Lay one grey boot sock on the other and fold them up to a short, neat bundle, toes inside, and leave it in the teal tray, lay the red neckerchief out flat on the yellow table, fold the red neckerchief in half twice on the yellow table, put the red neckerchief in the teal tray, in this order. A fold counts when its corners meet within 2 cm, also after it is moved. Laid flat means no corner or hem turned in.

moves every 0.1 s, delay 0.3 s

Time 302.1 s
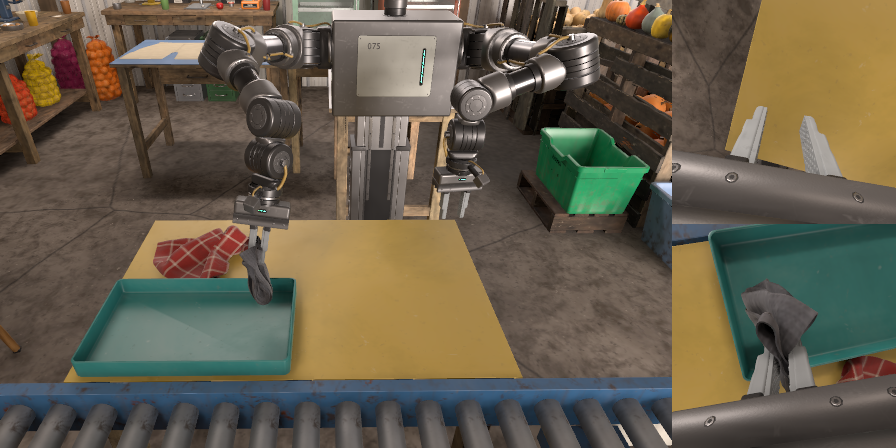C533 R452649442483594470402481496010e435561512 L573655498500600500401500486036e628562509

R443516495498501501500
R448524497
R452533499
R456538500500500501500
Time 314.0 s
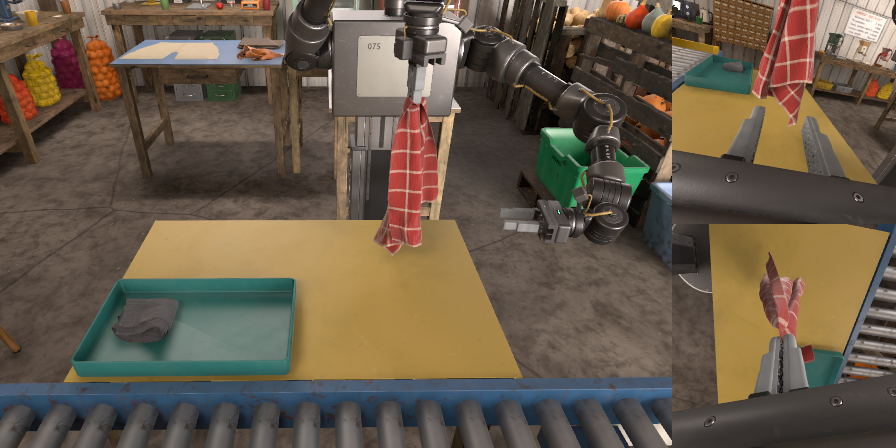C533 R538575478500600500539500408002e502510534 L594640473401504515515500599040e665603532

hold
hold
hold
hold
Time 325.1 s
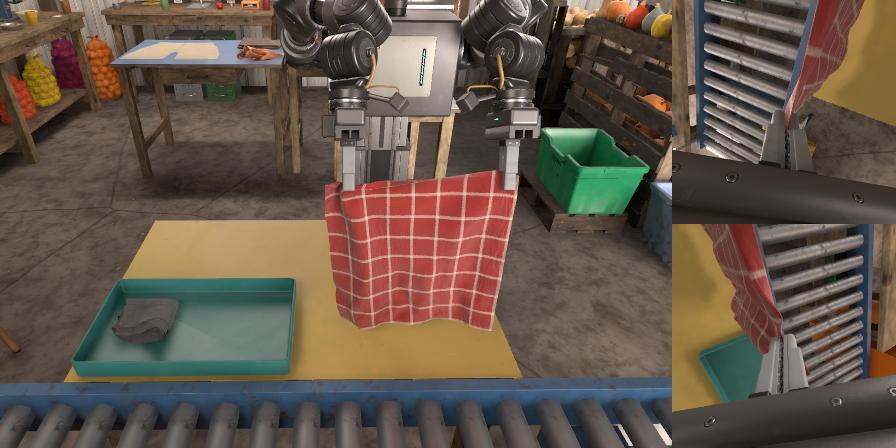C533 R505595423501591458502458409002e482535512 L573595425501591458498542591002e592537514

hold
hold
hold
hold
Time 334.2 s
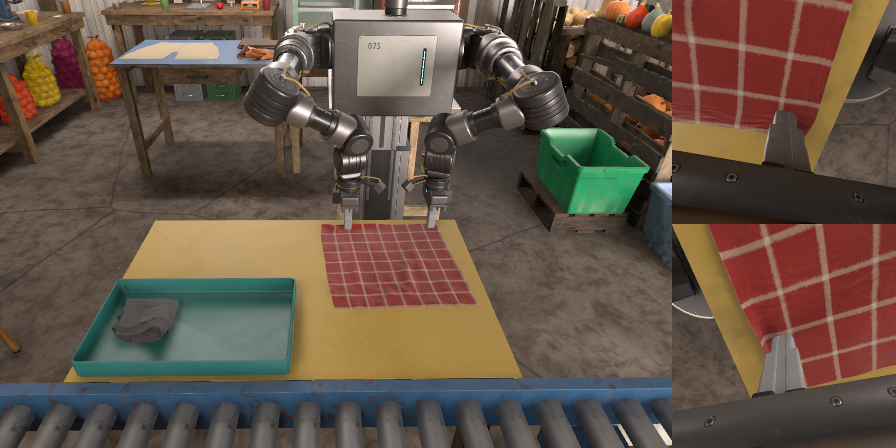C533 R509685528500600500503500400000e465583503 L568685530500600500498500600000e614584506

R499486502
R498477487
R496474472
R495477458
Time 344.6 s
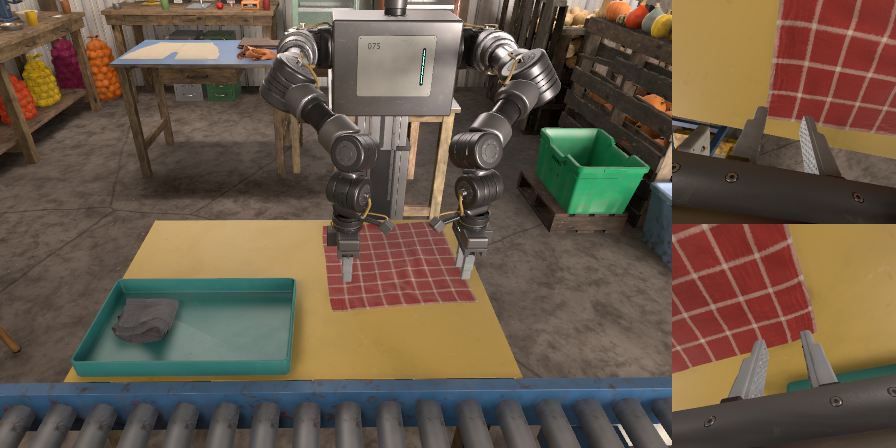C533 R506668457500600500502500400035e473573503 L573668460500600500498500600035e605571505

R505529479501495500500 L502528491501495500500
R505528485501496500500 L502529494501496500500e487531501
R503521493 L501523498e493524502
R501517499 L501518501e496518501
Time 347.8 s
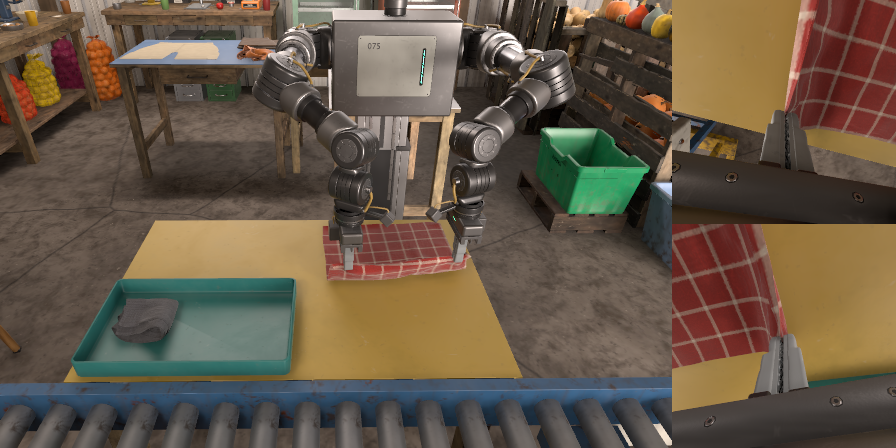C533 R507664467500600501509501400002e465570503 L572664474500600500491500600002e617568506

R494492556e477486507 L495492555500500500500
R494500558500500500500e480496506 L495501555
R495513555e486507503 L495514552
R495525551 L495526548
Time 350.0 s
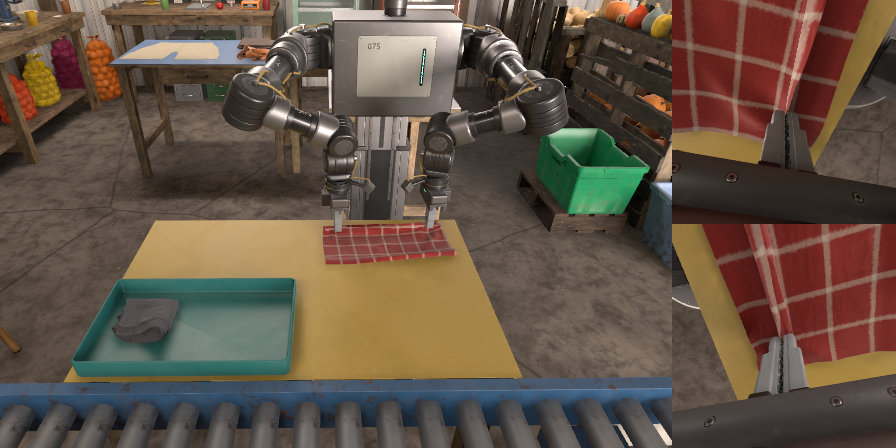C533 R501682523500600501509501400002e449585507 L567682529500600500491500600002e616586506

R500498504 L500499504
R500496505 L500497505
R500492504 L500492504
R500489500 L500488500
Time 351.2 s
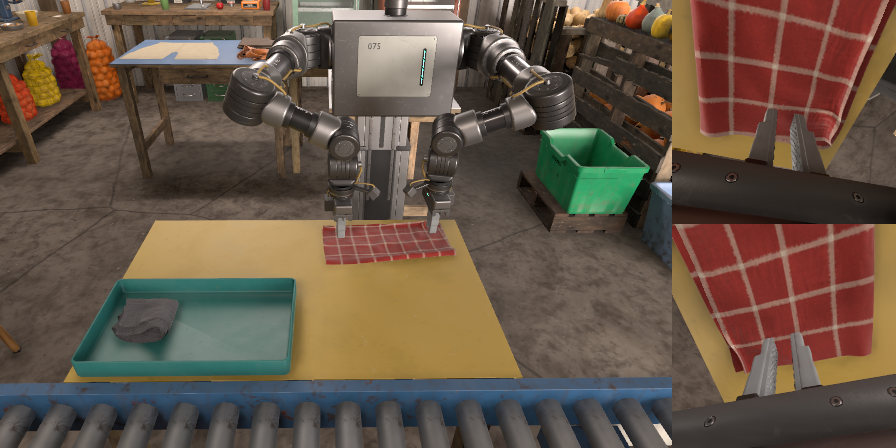C533 R503681512500600508509508401016e450582506 L567681519500600507491493599016e619583507

R501508503 L500508503
R500503506500500500524 L499503506500500501524
R499500507 L499502508
R499501508500501500516 L499502508500500500520
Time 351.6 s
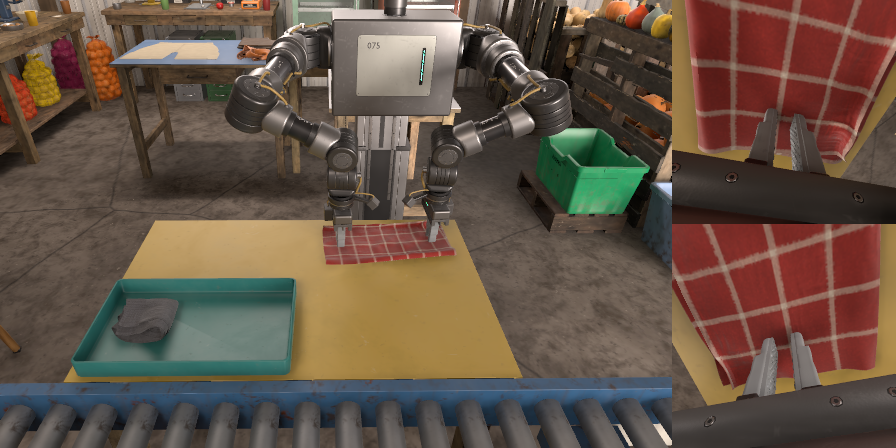C533 R503686512499600507509507401021e451587506 L567686519500600507491493599018e619587507

R499501507 L500502508
R499501507500500500512 L500502507500500500512
R499500508 L500502509
R499500508501500500512 L500502508501500500512
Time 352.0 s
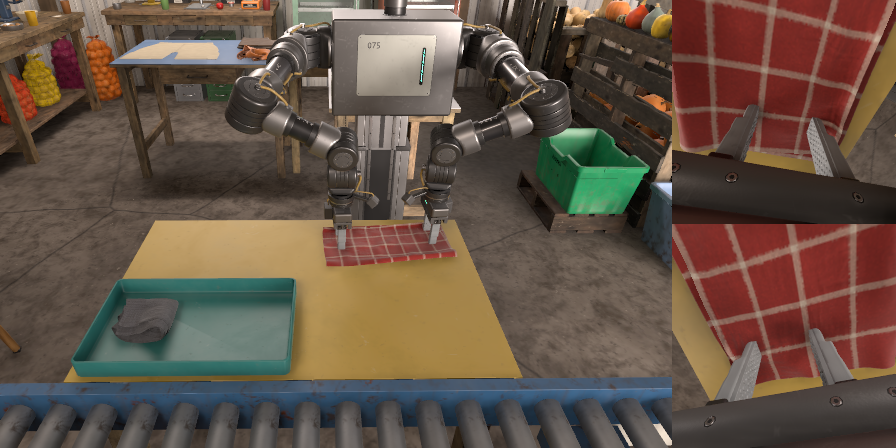C533 R503686515499600507508507401052e451587507 L566686522500600506491494599052e619588507

R499500508 L500502509
R499500507501500500512 L500502508501500500512
R500500508 L500502509
R500499507 L500500508
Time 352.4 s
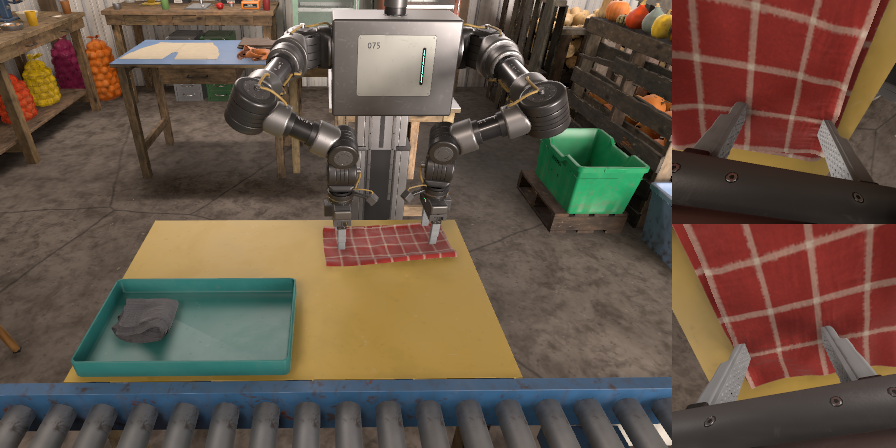C533 R502686518499600507508507401076e450587507 L566686525499600505491495599076e618588507

R500493504499497500500 L500494506500498499500
R500485500497494500500 L500486502498494499500
R501476498495486499500 L500476497496487499500
R503473498495478499494e503476497 L501473494495480499493
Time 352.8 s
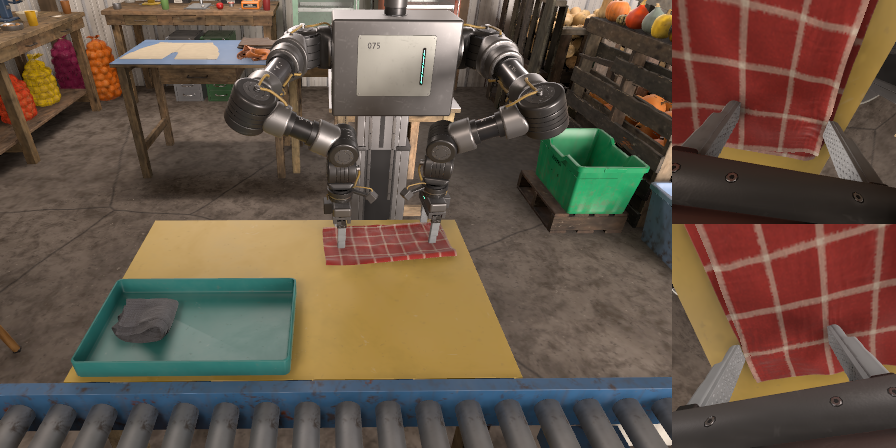C533 R502685521499600507510507401088e450587507 L566686528500600505490495599088e617588507

R507478499497472499500e508477496 L501478490497475499500
R512487501499470499485 L502487487499473500489
R518493502500469499500 L502493483500472500500
R522494502500468500491 L503494480500471500490
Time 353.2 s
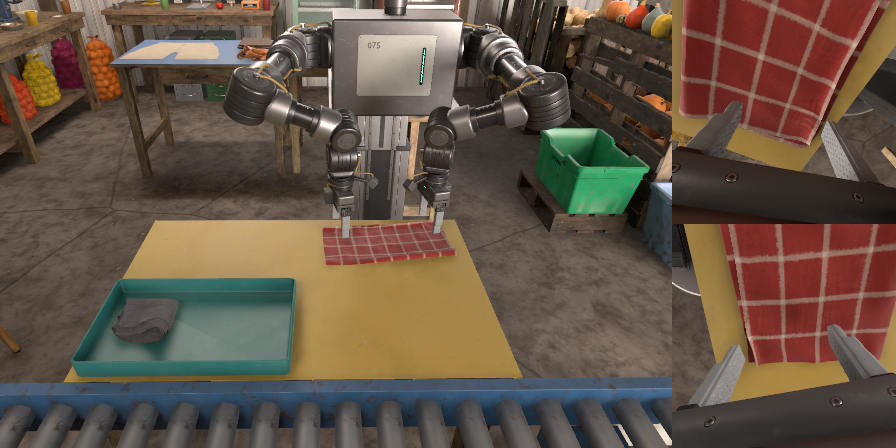C533 R503677520500600501530501405088e451581506 L566677526500600500471500596081e616583506

R526495503500468500500 L503495479500471500500
R529496504500468500490 L503496478499471500490e507495501
R533497504500469500500 L504497477500472500500e507495501
R537497505500469500492 L504497476500472500492
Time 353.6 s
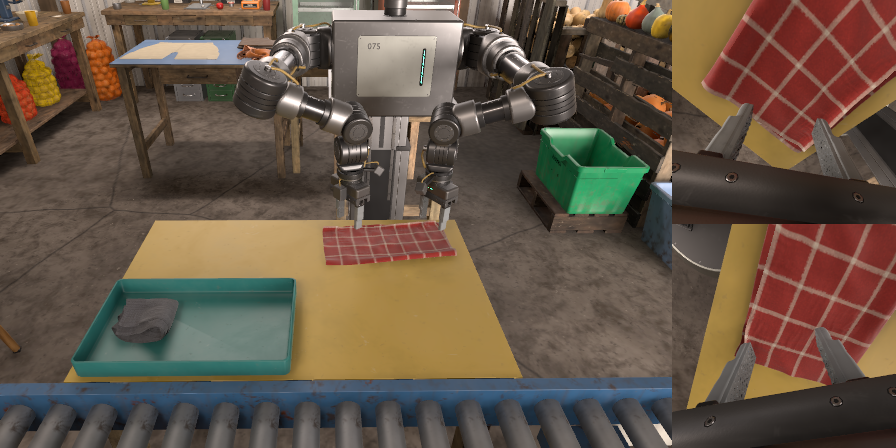C533 R511673521500600501571500429064e460577504 L567674518500600500434500575063e620579506

R541498505500469500500 L504498475500472500500
R546498505500469499500 L504498476499472500500
R551499506500470500500 L503499478499473501500
R555500506500473500500 L503500482500475501500
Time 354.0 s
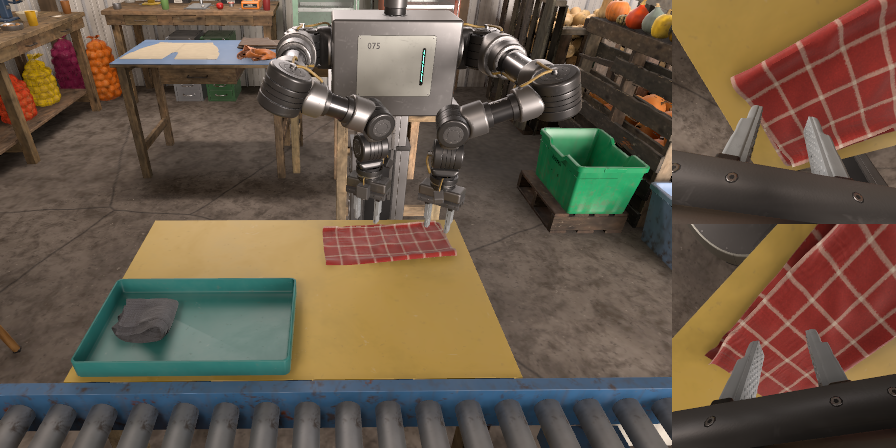C533 R525672522500600501594500465046e475576502 L568673509501600500411500545045e623578507

R557502506500478501500 L502502486500480501500
R557504505500482501500 L502503489500484502497
R556505505499486502500 L501504491500488502497
R552505505499489502500 L501505494500491502497
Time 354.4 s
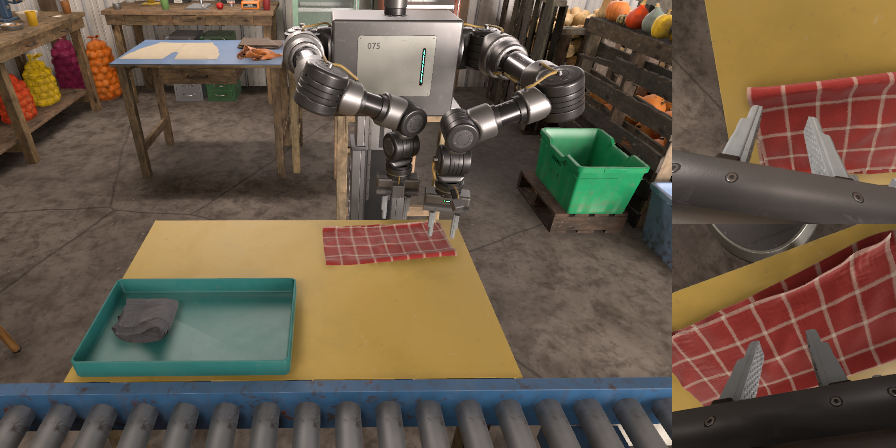C533 R546672525499600501600501501046e496576505 L570673502500600500401500512045e625579507

R541504504499493501500 L501505496500494502500
R527503503500496500500 L500503498499496501500
R513501501
hold
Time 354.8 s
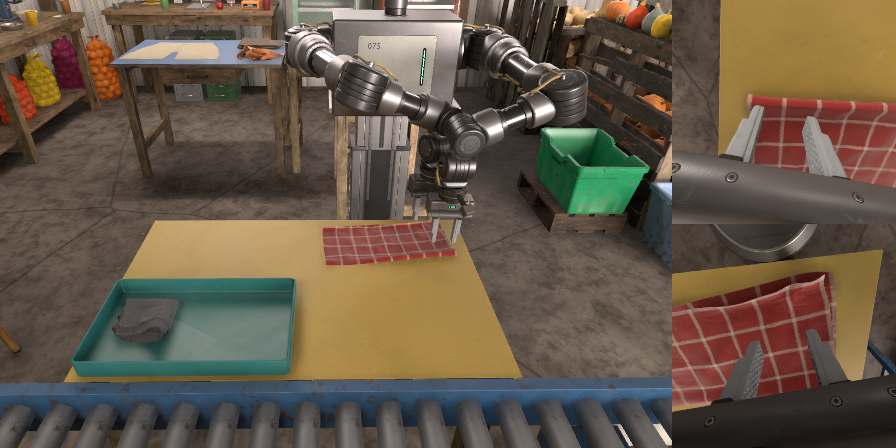C533 R566674527496600500599504517046e517577512 L570675499497600500400497499042e627582508

R500500500500500500500 L499500500
hold
R500500500
B500500504
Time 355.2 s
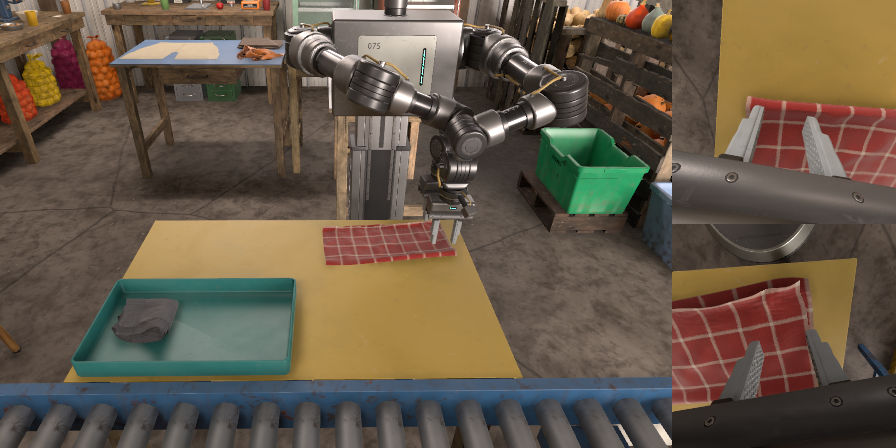C533 R569675527496600500598504518046e520577514 L570675499497600499400497497042e627582508

B500500515
B500500525
B500500525
R502500501 B500500513
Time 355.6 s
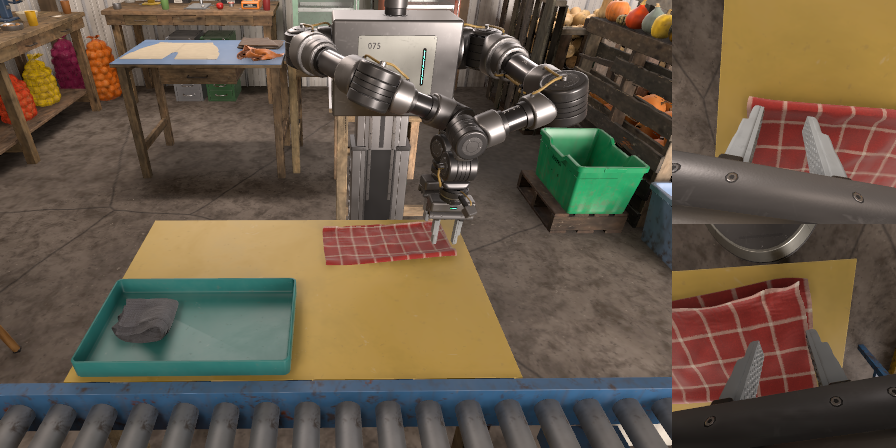C533 R571675527496600500598504520046e522577513 L572675499497600499400497496042e629582509

R500500500
hold
hold
hold
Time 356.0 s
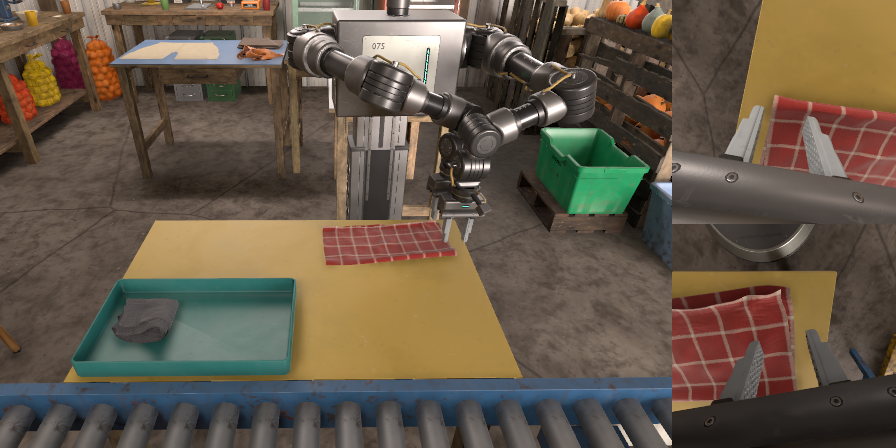C533 R576675529496600500597504524046e527577513 L578675501496600499400496491042e634582514

hold
hold
hold
hold
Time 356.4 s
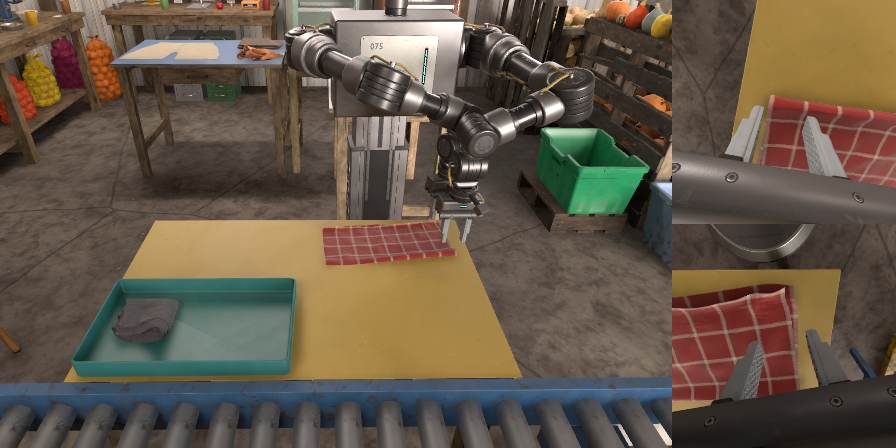C533 R575675529496600500597504524046e526577513 L577675501497600499400497491042e633582513

R499505502 L499505502
R498511504500499500500 L499510504500499500500
R498518506 L499517506501499500500
R498521505499499500500 L499521505
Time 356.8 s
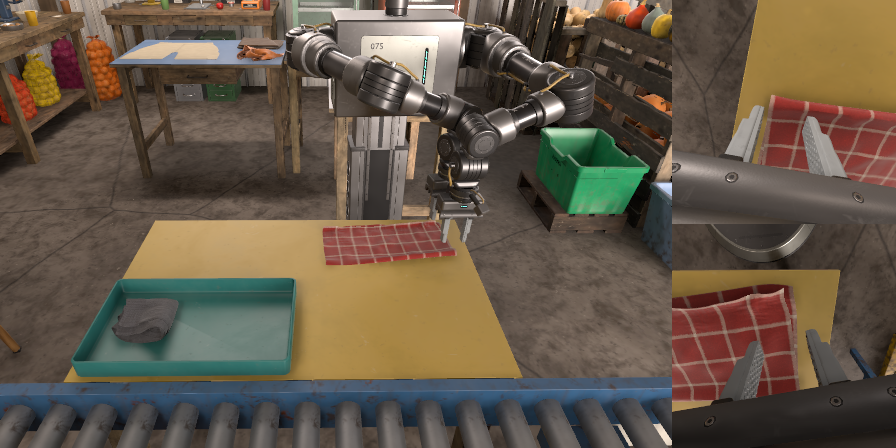C533 R575675529496600500597504524046e526578513 L577675501497600499400497491042e633582513

R498520503 L499520503
R499517501 L500517501
R500513500 L500513500
R500511501500500500491 L500511500500499500494
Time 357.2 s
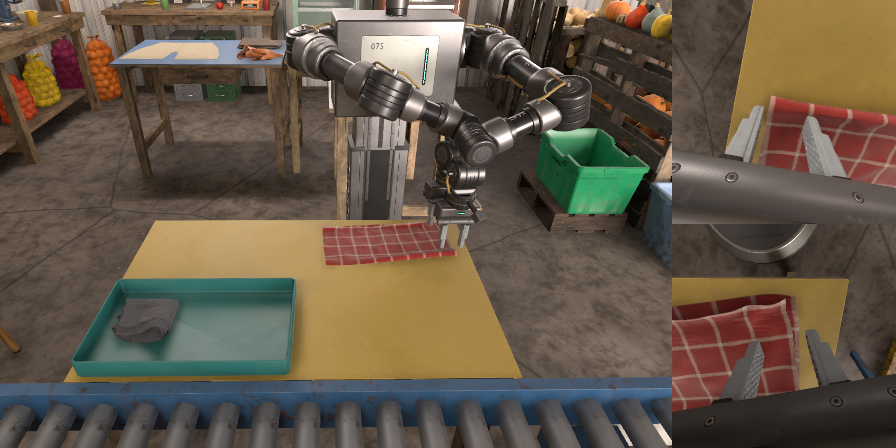C533 R574683531496600499597504525046e527583514 L577683503497600500401497490042e632588514

R498507500 L499507500
R497503499500499500488 L497503500500500500490
R495502499 L495502500
R493502498500500500490 L495502500500500500492
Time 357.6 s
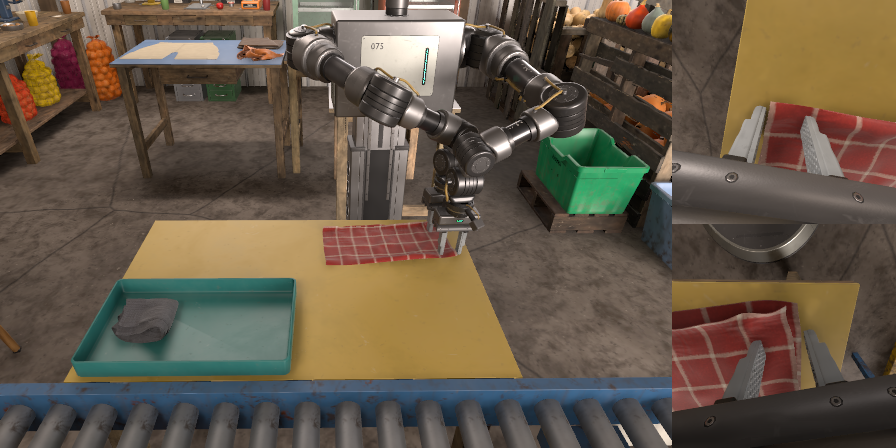C533 R574687531496600499597504525037e527586514 L576687503497600500401497490036e632591514

R493502498500500500490 L495502499
R495502498500500500493 L496502499500500500493
R495502498 L495502499
R495503499500500500494 L496502500500500500495
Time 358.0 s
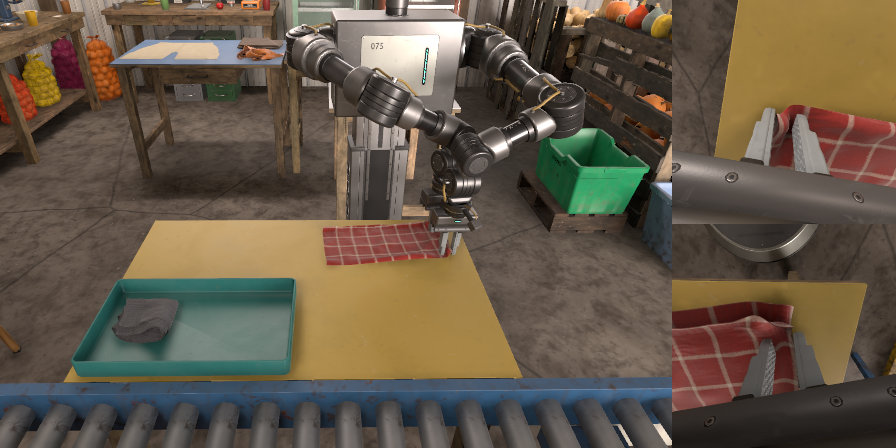C533 R572687530497600499597503526021e526586513 L575687503496600499401496490020e630591514

R494503499 L495502500
R495503499501500500495 L496503499500500500495
R495503498 L495503499
R494502498 L495502499
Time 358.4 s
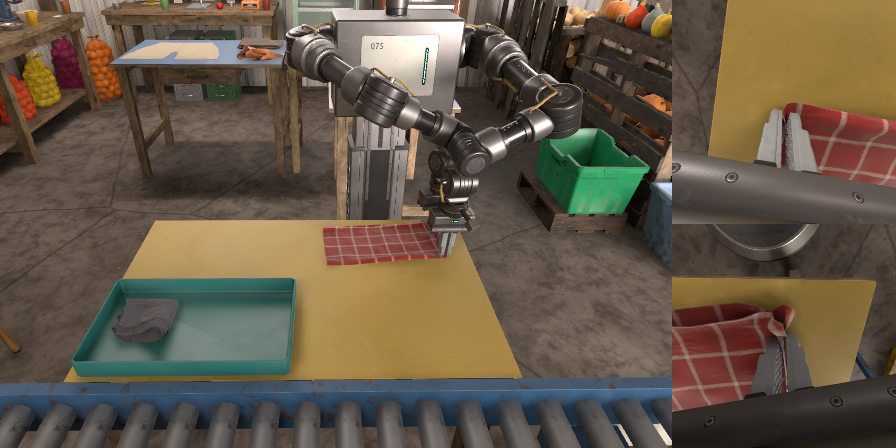C533 R570687530497600498597504526007e524586512 L573687502496600499401496490006e629591513

R493497498 L494497499
R492491497 L493491499
R491481497 L490481499
R490474498 L489474500
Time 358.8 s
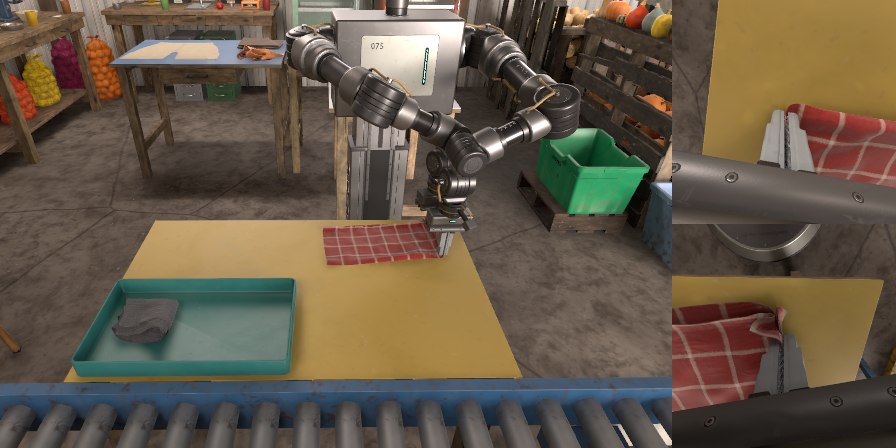C533 R569687529496600499597504526003e523585511 L571687502496600499401496490002e627591513

R490475498 L489475500
R492482498 L492482500
R496491499 L496490499
hold
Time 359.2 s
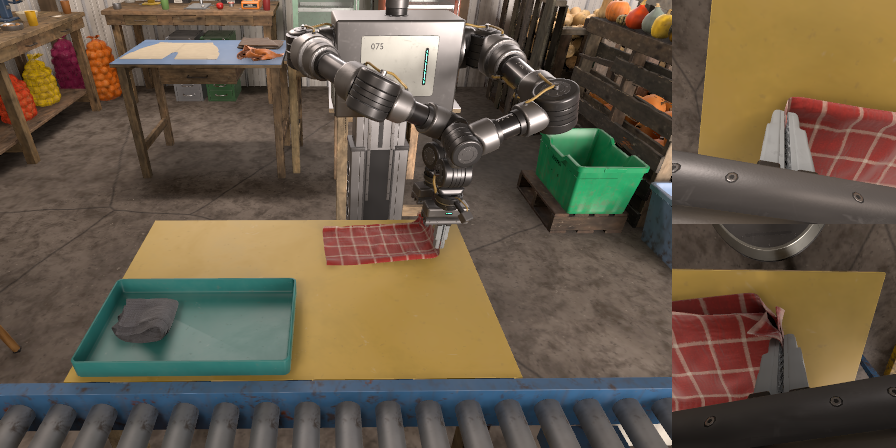C533 R565678528497600499597503526003e519579509 L567678502496600499401496490002e625586512

R500499500
hold
hold
L499500500
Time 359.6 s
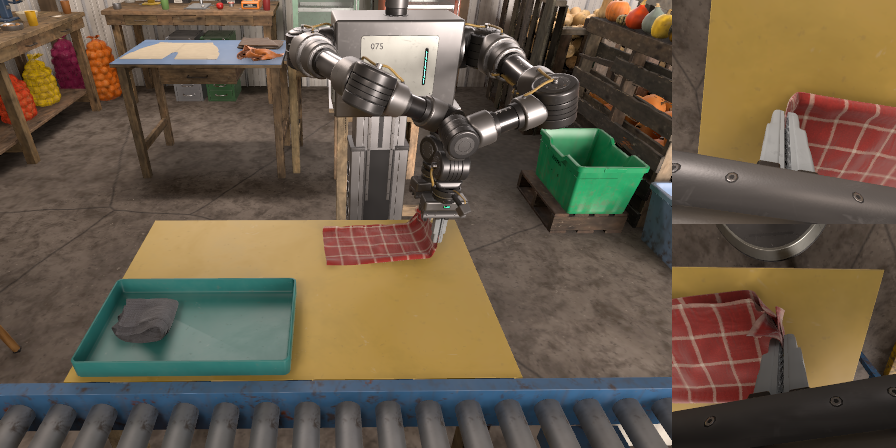C533 R564676528496600499597504526003e518577508 L566676501496600499401496490002e624584511

R499499500 L498498500
R496492500500502500500 L496492499500500501500
R491482500500504500500 L490482498500500503500
R480470499500506499500 L480470496500499506500
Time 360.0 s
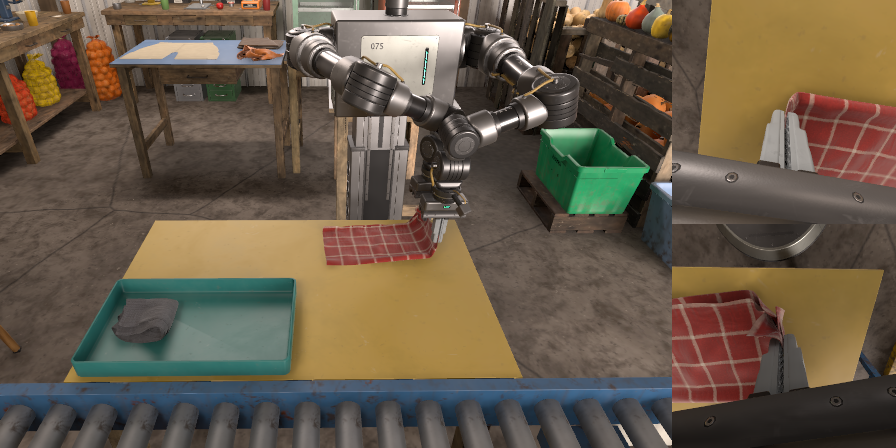C533 R564676528496600499597504526003e517577508 L566676502496600499401496490002e624584511

R469462498500508499500e469466489 L469461495500499509500e497478497
R459461495500509499500e460459489 L458461494500499510500e489478497
R452467494500509499500e453465490 L451467493499499509500
R446478493501509499500e445479490 L445478491499499510500
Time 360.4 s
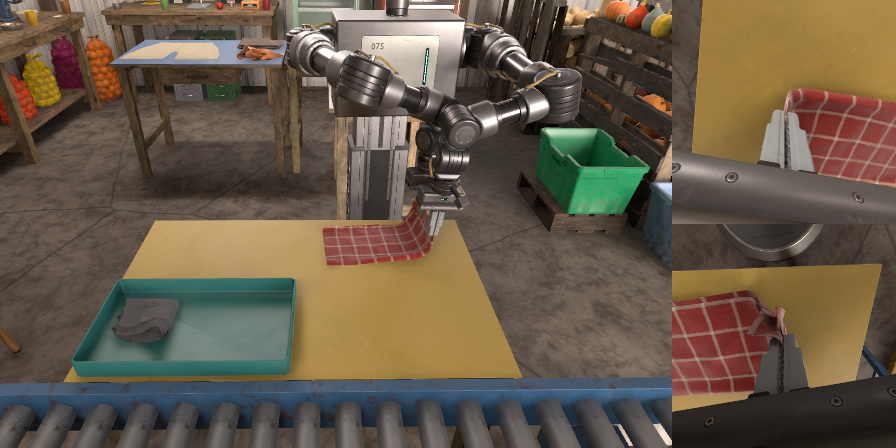C533 R557665527497600499598503518003e510569505 L559665500489599499401489489002e623579511

R442490492501510500500e442489491 L441490490499499511500
R443505492501510500500 L442505490499499511500
R446517492500510500500 L444517491499499511500
R450528493500509499500 L449528492499499511500
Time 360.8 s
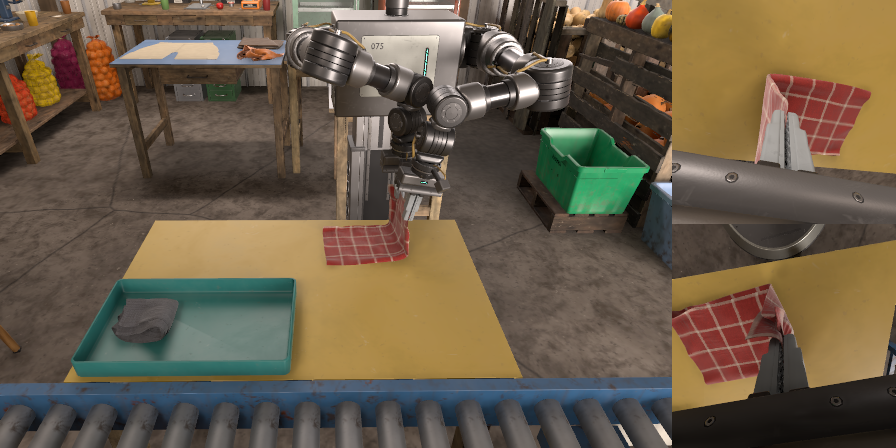C533 R537656525499600500600501506003e489559501 L539656497476597498404476488002e614575509

R455535494500509499500 L454535493499499510500
R460538496500507500500e456540501 L460539494499499508500
R466536496500505500500e461537503 L466537494499499506500
R472531497 L473531495
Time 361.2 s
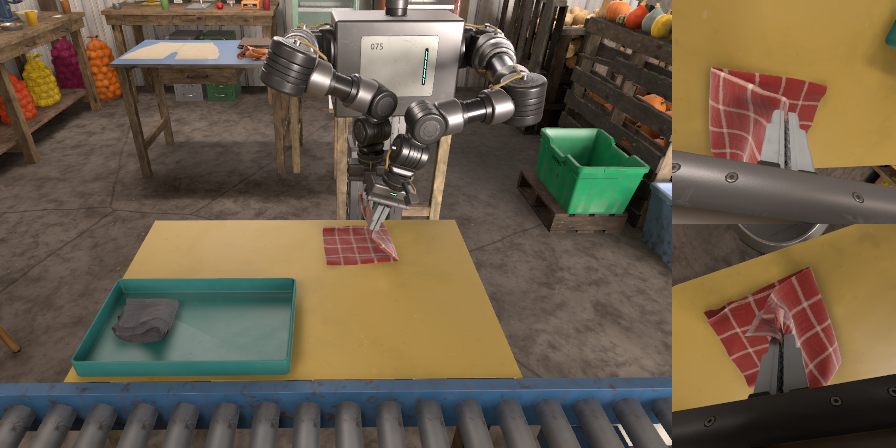C533 R517665522500600500600500493003e469567499 L518665494463593498408463487002e602586510

R478524498 L479523496
R485518499 L485518498
R490513500 L490513498499500500500
R496507500 L495507498
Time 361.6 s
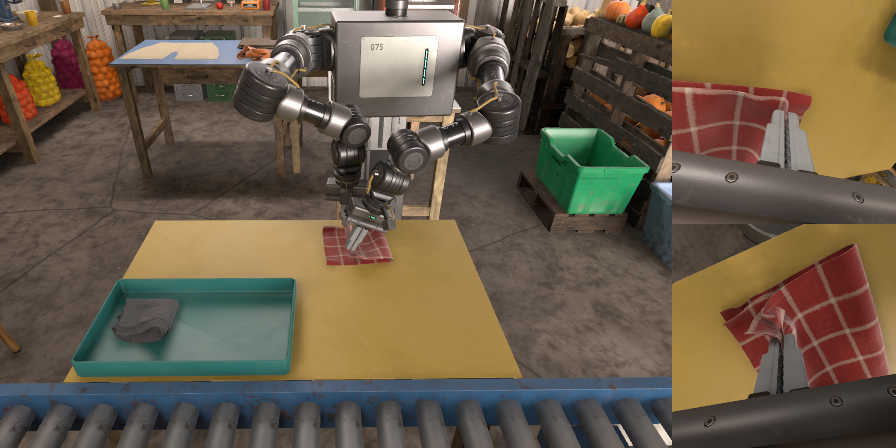C533 R505678520500600500599500489003e456579501 L507678492458591497410458487002e591596513

hold
hold
R501499501500500500510
R501499501500500500507
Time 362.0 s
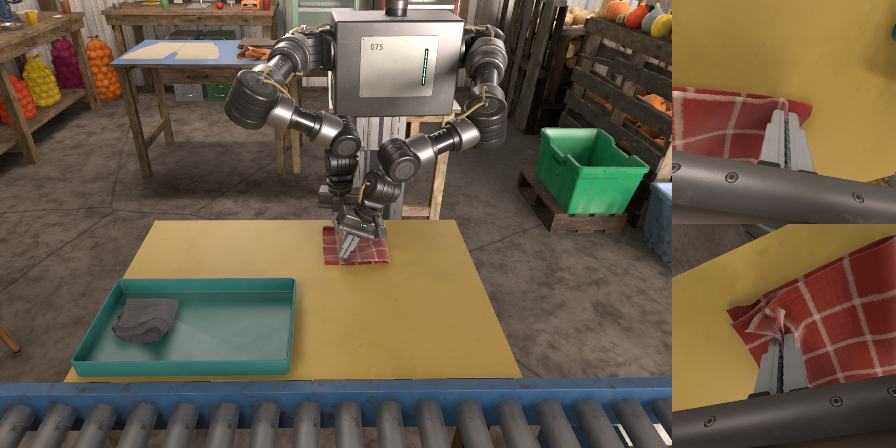C533 R502681520500600500599500489003e452582502 L503681492458591497410458487002e588598514

hold
hold
hold
hold
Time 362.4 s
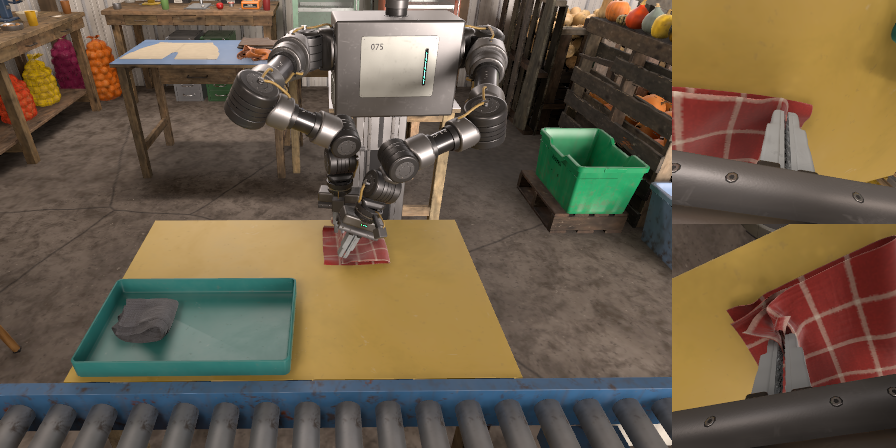C533 R502681520500600500599500489009e452582502 L504681491458591497410458487002e588598514

hold
R501500502
R500500505
R499501510
R499501512
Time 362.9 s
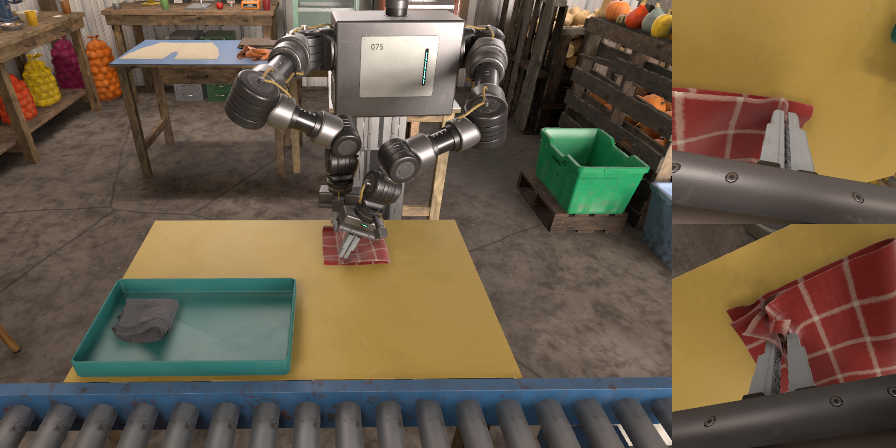C533 R502681520500600500599500489009e453582502 L504681492458591497410458487002e588598514

R499501513
R499500511
R499500508
R499500504
